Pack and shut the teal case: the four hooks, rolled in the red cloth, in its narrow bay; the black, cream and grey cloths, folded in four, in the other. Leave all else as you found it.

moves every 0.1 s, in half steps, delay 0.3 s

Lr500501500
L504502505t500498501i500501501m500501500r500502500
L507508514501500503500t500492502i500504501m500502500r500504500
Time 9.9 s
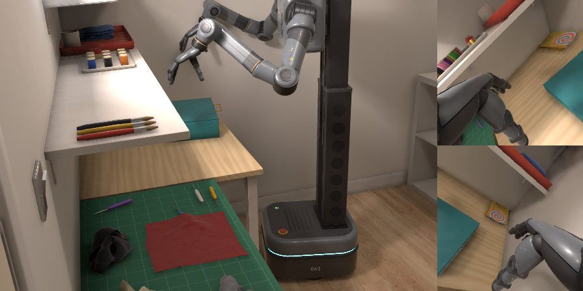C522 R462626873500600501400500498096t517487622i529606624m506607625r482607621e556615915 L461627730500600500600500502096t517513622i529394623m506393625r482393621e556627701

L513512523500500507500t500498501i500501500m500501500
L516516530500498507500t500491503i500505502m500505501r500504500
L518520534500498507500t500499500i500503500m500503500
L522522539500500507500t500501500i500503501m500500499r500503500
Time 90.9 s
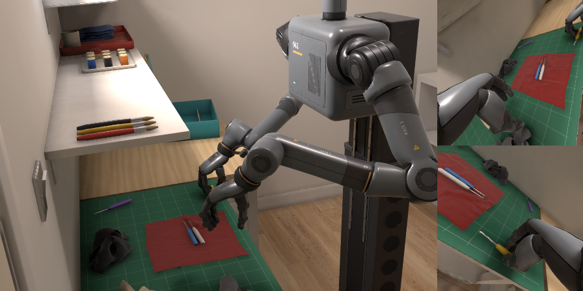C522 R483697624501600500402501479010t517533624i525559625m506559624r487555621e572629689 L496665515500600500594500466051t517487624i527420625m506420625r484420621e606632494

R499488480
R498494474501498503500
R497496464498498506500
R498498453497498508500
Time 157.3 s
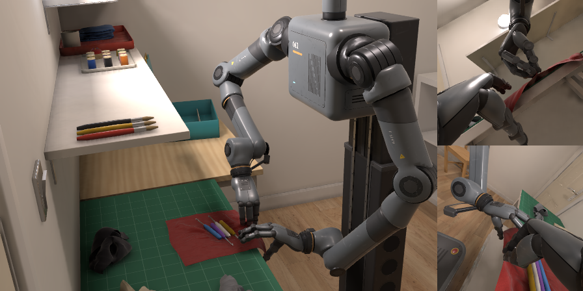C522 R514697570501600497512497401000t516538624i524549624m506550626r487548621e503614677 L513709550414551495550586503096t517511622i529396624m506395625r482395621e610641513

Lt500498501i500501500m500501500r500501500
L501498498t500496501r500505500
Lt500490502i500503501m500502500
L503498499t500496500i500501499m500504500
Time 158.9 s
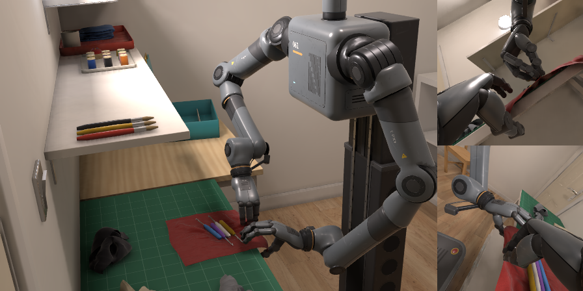C522 R514697570501600497512497401000t516538624i524549624m506550626r487548621e503614677 L514706550413550495550587503072t517497624i528409625m506409625r484410621e611640512

L504496501i500503500m500505500
L504496501t500496500i500503500m500505500r500505500
L503496499t500497500i500504500m500505500
L503496499t500496500m500505500r500504500
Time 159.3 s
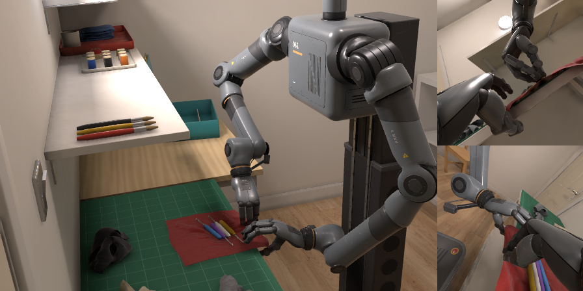C522 R514697570501600497512497401000t516538624i524549624m506550626r487548621e503614677 L514706550414550495550587503062t517492624i527412625m506414625r484415621e612640511

L503496499i500504500r500503500
L502496501t500496500i500504500m500505500r500505500
L502498501t500496500i500504500
L504498501t500496500i500505500m500505500r500505500
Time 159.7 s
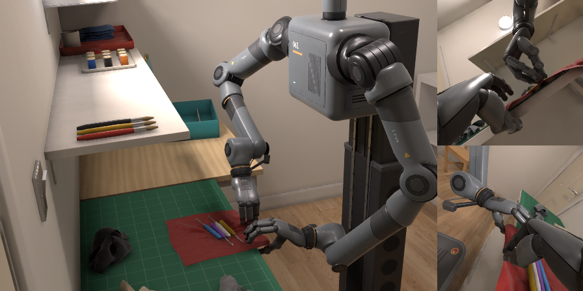C522 R514697570501600497512497401000t516538624i524549624m506550626r487548621e503614677 L515705550414550495550587503053t517487624i527416625m506420625r484420621e613639511

Lt500496500i500505500m500503500r500503500
L503498499t500496500i499506500m500504500r500504500
L503498499t500496500i499506500
L504498501501500498500t500497499i500503499r500505500
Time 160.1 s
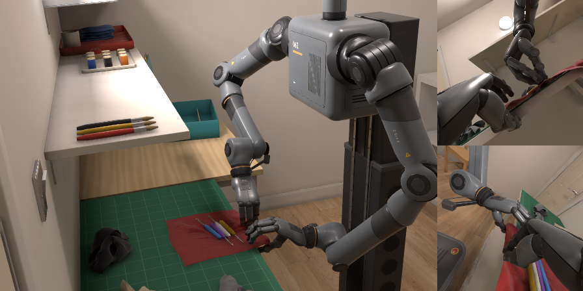C522 R514697570501600497512497401000t516538624i524549624m506550626r487548621e503614677 L516704550413550495550587503043t517483624i526421625m506425625r485425621e614639511

Lt500490498i500506499m500504499r501506500
L504498501t500496500i499506500m500505500r500504500
Li500504500
L503498499499500497500t500499501i500504500m500504500r500502500
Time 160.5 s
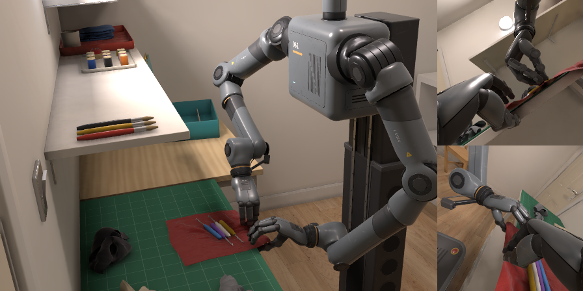C522 R514697570501600497512497401000t516538624i524549624m506550626r487548621e503614677 L517704550414550495550586503033t517478624i526428625m506429625r485430621e614638510

L503498499t500497500
L504500501r501506500
Lt500491498i500506499m500503499r501506500
L502498501t500497500i500504500m500504500r500504500
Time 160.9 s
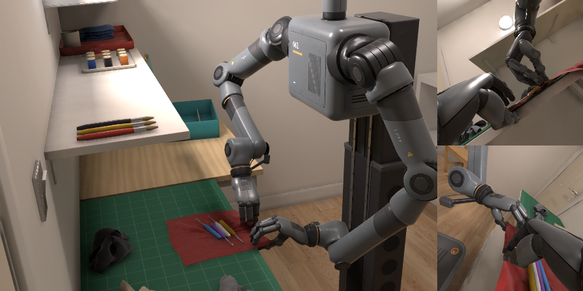C522 R514697570501600497512497401000t516538624i524549624m506550626r487548621e503614677 L517704550414551495551586503024t517474623i525434624m506434625r486434621e615638510

L503498499501500498500t500498500i500503500m500504500
Lt500499501i500503501m500504501r500502500
L502498501i500503500m500504500
L502498501498500499500t500497500i500504500m500505500r500505500
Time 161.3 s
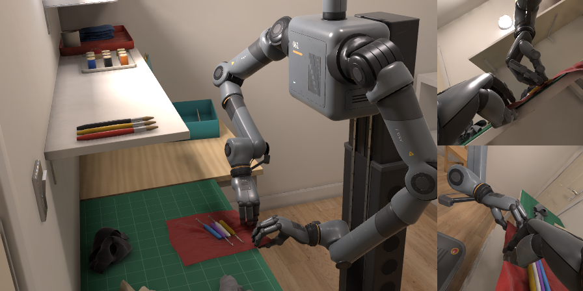C522 R514697570501600497512497401000t516538624i524549624m506550626r487548621e503614677 L518703550414552495552586503012t517467623i525439624m506438624r486440621e616638510

Lt500496500i500505500m500505500r500505500
Lt500496500m500505500r500506500
Lt500496500i500505500m500505500r501506500
Lt500496500i499506500m500505500r501506500
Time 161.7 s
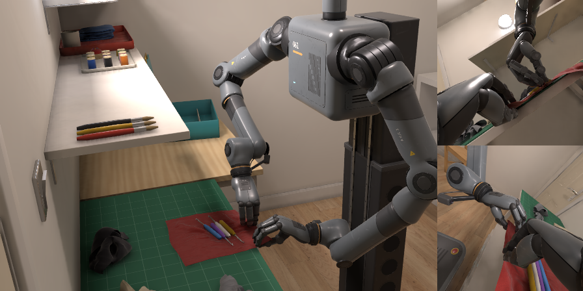C522 R514697570501600497512497401000t516538624i524549624m506550626r487548621e503614677 L518703550415553495553585503007t517466623i524442625m506443624r486442621e616637509

Lt500496500i499506499m500505500
Lt500495500m500504500
Lt500493500
Lt501491497i499506498m500503498
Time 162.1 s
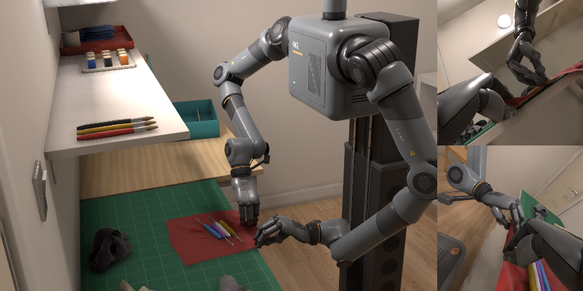C522 R514697570501600497512497401000t516538624i524549624m506550626r487548621e503614677 L518703550415553495553585503000t517462624i524447625m506449625r487450621e616637509

Lt502483494i499512496m500506497
Lt503476490i499516494m500508496
Lm500508496
hold
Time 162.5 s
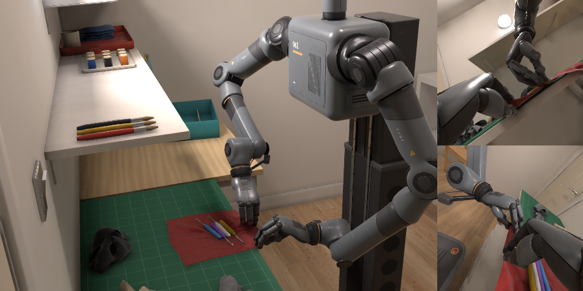C522 R514697570501600497512497401000t516538624i524549624m506550626r487548621e503614677 L518703550415553495553585503000t516461625i524448625m506450626r487452621e616637509

hold
hold
hold
hold
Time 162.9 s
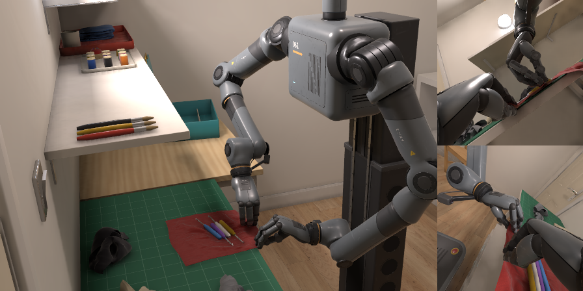C522 R514697570501600497512497401000t516538624i524549624m506550626r487548621e503614677 L518703550415553495553585503000t516462625i524450625m506452625r487452621e616637509

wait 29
Rt503522491i499489495m500492495
R503500499t502517494i499493497m500495496r500502500
R504498501t501504498i500504500m500505499r499507500
Rt501503500i500505501m500503499r500505500
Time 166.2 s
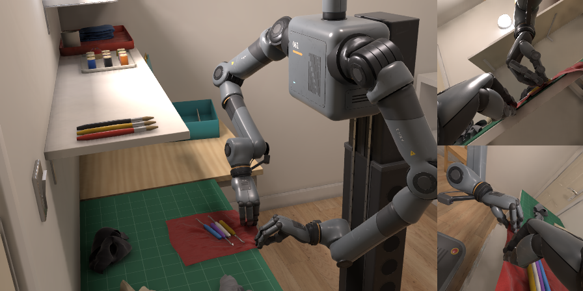C522 R514697570501600497512497401000t516538624i524549624m506550626r487548621e503614677 L518703550415553495553585503000t514461624i524451625m506452625r487452621e616637509

R502498501t501496500i501510500m500508499r499507500
R502496501t501497500i501506499m500504499r500504500
R499492504500502500500t501492500i501509499m500508500r499508500
R497488508499504502500t500498500i500502500m500502500r500503500
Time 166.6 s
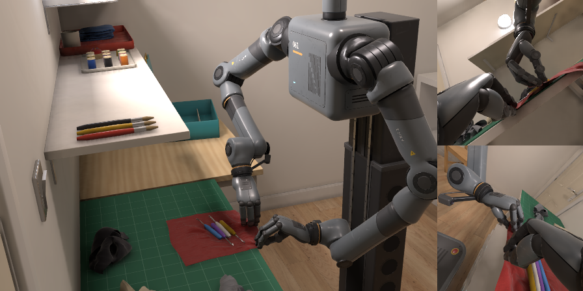C522 R515697571501600497512497401000t516539624i524554625m506554625r487553621e503614677 L518703550415553495553585503000t514461624i524451624m506452625r487452621e616637509

R497482512497508501500t500494500i500505500m500506500r499507500
R494476516496512499500t500497500i500502500m500502500r500504500 L502500501
R493472517496516499500t500492500i501507500m500508500r499508500
R494474520496518499500t500497500i500502500m500502500r500502500
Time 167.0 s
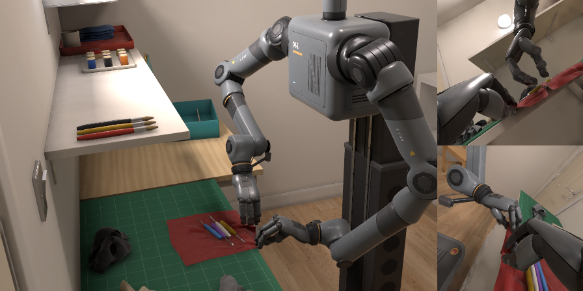C522 R515695572500600497510497401011t517534624i525561624m506560625r486560621e504614679 L518703550415553495553585503000t514461624i524451624m506452625r487452621e616637509

R496482521494518501500t500493500i501506500m500506500r499506500
R497488519494518501500t500498500i500502500m500502500r500502500
R498494518493518503500t500493500i501507500m500507500r499507500
R501500517489516505500t500498500i500502500m500502500r500502500
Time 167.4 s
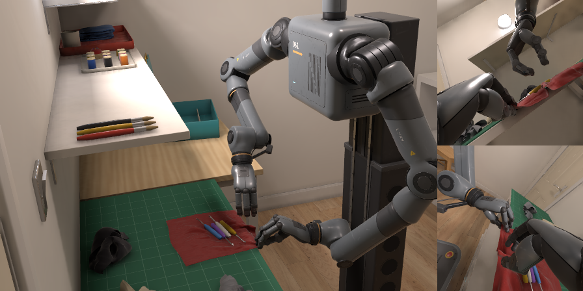C522 R513689576500600493498493400022t517528624i525566624m506566624r486566621e509612686 L519703550415553495553585502000t514461624i524451624m506452625r487452621e616637509

R502504518487518506500t500493500i501506500m500507500r499507500
R501504520486520507500t500498500i500502500m500502500r500502500
R503504521486522507500t500494500i501506500m500506500r499506500
R504506519484522506500t500498500i500502500m500501500r500501500
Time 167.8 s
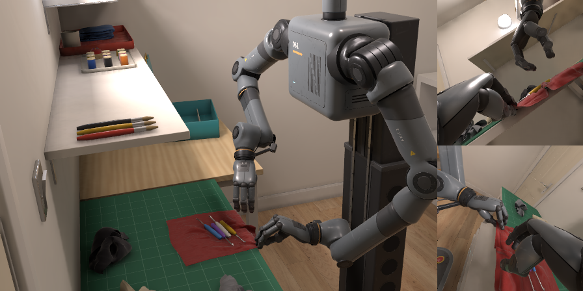C522 R513688580497599486485486402032t517523624i526571624m506571624r485572621e520614693 L519703550415553495553585503000t514461624i524451624m506452625r487452621e616637509

R505508518483524508500t500494500i500505500m500505500r500505500
R504510519483526508500t500498500i500502500m500502500r500502500
R503510517483524508500t500495500i500505500m500505500r500505500
R504510515483524508500t500498500i500502500m500502500r500502500
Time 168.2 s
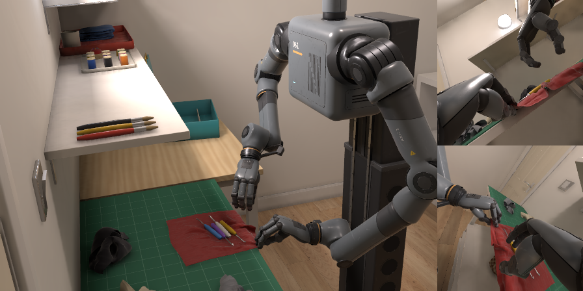C522 R512689584489596476470473409042t517518624i526576624m506576625r485576621e540618699 L519703550415553495553585502000t514461624i524451624m506452625r487452621e616637509

R504510515483526508500t500495500i500504500m500504500r500504500
R503510514486524507500t500498500i500501500m500502500r500502500
R502512511486522507500t500495500i500504500m500504500r500504500
R502512508486522507500t500498500i500502500m500502500r500502500
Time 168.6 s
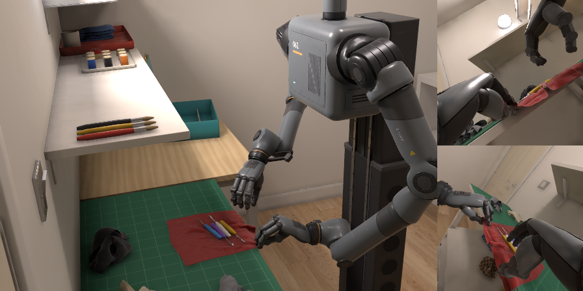C522 R512691588479592466455460420050t517514624i527580624m506580625r484580621e571623695 L519703550415553495553585502000t514461624i524451624m506452625r487452621e616637509

R503512507487520508500t500496500i500504500m500504500r500504500
R502512504487518513500t500498500m500502500r500502500
R501516503487518516500t500496500i500504500m500503500r500504500
R501518503489518517500t500498500i500502500r500502500e532498420
